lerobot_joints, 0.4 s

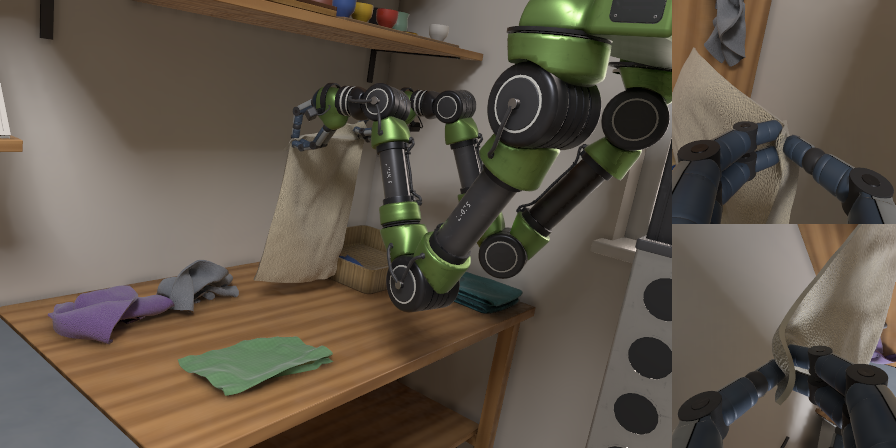R joints -17 25 132 -14 -70 -141, 640 -55 420, 72 40 -57, -69 38 -61, 0, tips 0 -6 143, 12 8 145, -12 7 145. L joints -14 23 133 -22 -69 -164, 640 150 396, 74 0 -67, 66 17 73, 0, tips 0 8 143, 12 -10 145, -12 -10 145. Torso joints 588. Base. Camera -286 1082 533, 63 -74 -23, -74 -66 13
{"right_j1.pos": -16.7, "right_j2.pos": 25.0, "right_j3.pos": 131.9, "right_j4.pos": -14.2, "right_j5.pos": -70.1, "right_j6.pos": -141.1, "right_grip.pos": 0, "right_thumb_x.pos": 0.0, "right_thumb_y.pos": -6.2, "right_thumb_z.pos": 143.1, "right_index_x.pos": 11.5, "right_index_y.pos": 8.1, "right_index_z.pos": 144.8, "right_middle_x.pos": -11.5, "right_middle_y.pos": 7.3, "right_middle_z.pos": 145.2, "left_j1.pos": -13.7, "left_j2.pos": 22.6, "left_j3.pos": 133.1, "left_j4.pos": -21.7, "left_j5.pos": -69.4, "left_j6.pos": -163.9, "left_grip.pos": 0, "left_thumb_x.pos": 0.0, "left_thumb_y.pos": 7.6, "left_thumb_z.pos": 142.6, "left_index_x.pos": 11.5, "left_index_y.pos": -9.9, "left_index_z.pos": 145.3, "left_middle_x.pos": -11.5, "left_middle_y.pos": -9.7, "left_middle_z.pos": 145.1, "t1.pos": 587.8, "forward.pos": 0.0, "left.pos": 0.0, "turn_left.pos": 0.0}

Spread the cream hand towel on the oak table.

{"right_j1.pos": -16.7, "right_j2.pos": 25.0, "right_j3.pos": 132.0, "right_j4.pos": -14.2, "right_j5.pos": -70.1, "right_j6.pos": -141.1, "right_grip.pos": 0, "right_thumb_x.pos": 0.0, "right_thumb_y.pos": 8.9, "right_thumb_z.pos": 134.7, "right_index_x.pos": 11.5, "right_index_y.pos": -3.3, "right_index_z.pos": 139.7, "right_middle_x.pos": -11.5, "right_middle_y.pos": -5.5, "right_middle_z.pos": 139.6, "left_j1.pos": -13.7, "left_j2.pos": 22.6, "left_j3.pos": 133.1, "left_j4.pos": -21.7, "left_j5.pos": -69.4, "left_j6.pos": -163.9, "left_grip.pos": 0, "left_thumb_x.pos": 0.0, "left_thumb_y.pos": -6.7, "left_thumb_z.pos": 134.8, "left_index_x.pos": 11.5, "left_index_y.pos": 2.6, "left_index_z.pos": 140.0, "left_middle_x.pos": -11.5, "left_middle_y.pos": 1.8, "left_middle_z.pos": 139.8, "t1.pos": 587.8, "forward.pos": 0.0, "left.pos": -0.1, "turn_left.pos": 0.0}
